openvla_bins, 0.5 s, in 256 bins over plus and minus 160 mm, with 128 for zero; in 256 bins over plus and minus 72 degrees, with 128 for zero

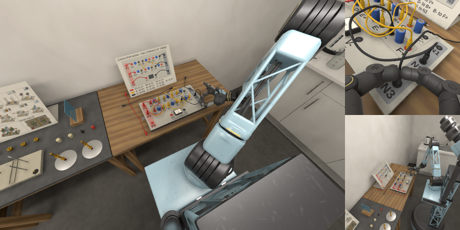R 214 -121 952, -82 -1 58, 31 -85 42, 0, tips 0 -16 159, 30 124 158, 0 6 160, -30 126 155. Base. Camera 790, 0 -56 -83

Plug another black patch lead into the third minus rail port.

126 132 133 128 128 128 0 128 128 128 128 128 128 128 128 128 128 128 128 128 128 128
